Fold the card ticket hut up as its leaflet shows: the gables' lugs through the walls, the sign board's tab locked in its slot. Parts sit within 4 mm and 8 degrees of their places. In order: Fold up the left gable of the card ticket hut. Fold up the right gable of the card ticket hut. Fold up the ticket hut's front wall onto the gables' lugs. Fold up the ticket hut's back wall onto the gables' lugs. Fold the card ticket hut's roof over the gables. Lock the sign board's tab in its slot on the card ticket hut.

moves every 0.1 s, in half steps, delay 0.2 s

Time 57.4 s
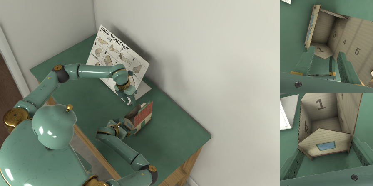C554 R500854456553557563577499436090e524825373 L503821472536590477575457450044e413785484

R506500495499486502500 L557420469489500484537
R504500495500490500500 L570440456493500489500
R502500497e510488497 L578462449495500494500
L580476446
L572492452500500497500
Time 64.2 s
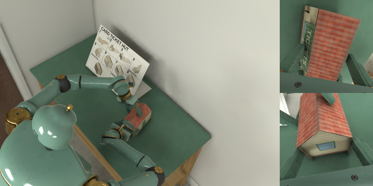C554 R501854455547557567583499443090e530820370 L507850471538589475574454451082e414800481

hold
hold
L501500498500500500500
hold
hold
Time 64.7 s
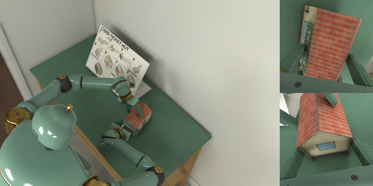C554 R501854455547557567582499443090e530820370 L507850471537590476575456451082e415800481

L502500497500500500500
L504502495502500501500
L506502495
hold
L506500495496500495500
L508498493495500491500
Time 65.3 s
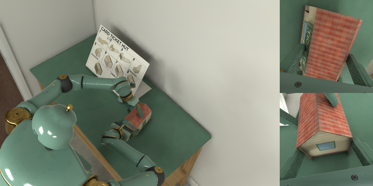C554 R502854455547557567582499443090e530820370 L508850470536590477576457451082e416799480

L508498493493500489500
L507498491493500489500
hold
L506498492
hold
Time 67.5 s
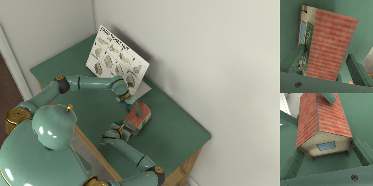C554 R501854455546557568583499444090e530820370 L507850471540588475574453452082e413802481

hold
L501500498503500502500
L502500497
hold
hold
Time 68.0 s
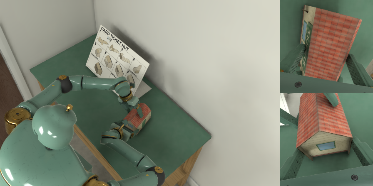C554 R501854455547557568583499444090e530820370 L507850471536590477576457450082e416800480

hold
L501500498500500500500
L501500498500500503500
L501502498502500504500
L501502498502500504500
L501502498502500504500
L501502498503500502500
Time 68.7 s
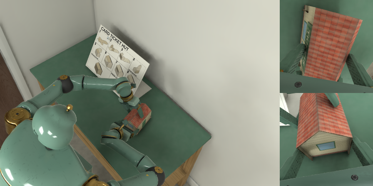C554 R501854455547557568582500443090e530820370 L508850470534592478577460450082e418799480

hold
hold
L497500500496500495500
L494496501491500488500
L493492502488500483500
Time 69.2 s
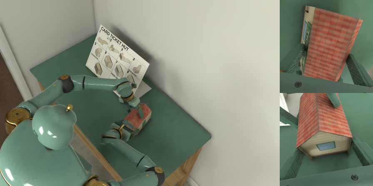C554 R501854455547557568582500443090e530820370 L508850470533592479577461450082e417799480

L492490504486500479500
R500498500500500500500 L500500500502500501500
L502504497
hold
R498500499
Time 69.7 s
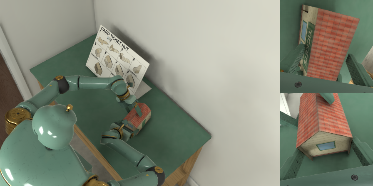C554 R501854455547557568583499444090e530820370 L507850471539589475574454451082e414801481

hold
R498500499500500500519 L500498500498500499528
L497496500496500495500
L495496504491500488500
L492494504489500484500
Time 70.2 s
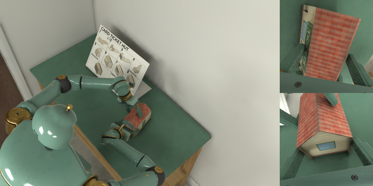C554 R501854455546557568583499444109e530820370 L507849471539588475574453452096e413802481

R500498500 L492494504488500483500
L496494502491500488500
hold
R496494492 L497490500497500498500
R489488484 L489480504497500498500
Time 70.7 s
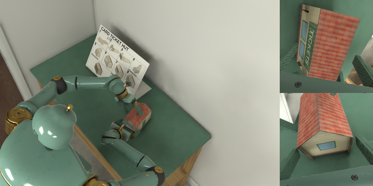C554 R501854455546557568583499444109e530820370 L506848472549581468568441456110e407806482

R483476469499498502500 L479458511496500495500
R480464457496496502500 L472436516496500492500
R497458455491494505500 L470424520495500494500
R518456461484490508500 L467424520495500494500
R537454468479486511500 L474436518495500494500
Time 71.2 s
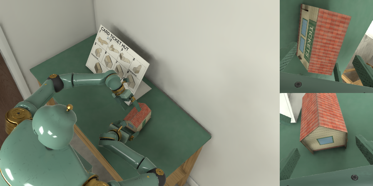C554 R498847447543560567584499446109e532820366 L500836475553577465565437458110e400802486

R548452471475482513500 L481458511496502495500
R552452472473482515500 L491476505
R551454474476484514500 L496490502498500499500
R539464479480486512500
R525474487487490507500
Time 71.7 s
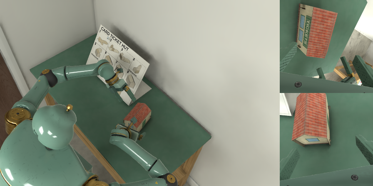C554 R509837440528576559591499458109e544804355 L496826478556574463562433459110e396798488

R513486493492494504500
R505494496
hold
hold
hold
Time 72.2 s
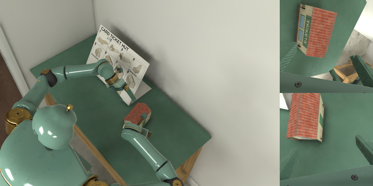C554 R514832437520582554594500465109e546800351 L496826478556574463562433460110e396799488

hold
hold
hold
hold
hold
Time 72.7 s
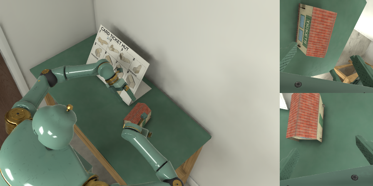C554 R514832437521582554593500464109e546800351 L496826478556574463562433460110e396799488

hold
hold
hold
hold
hold
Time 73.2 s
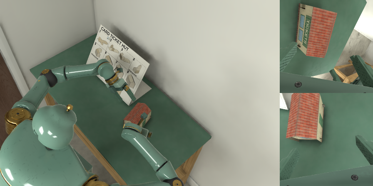C554 R514832437521582554593500464109e546800351 L496826478556574463562433460110e396799488

done
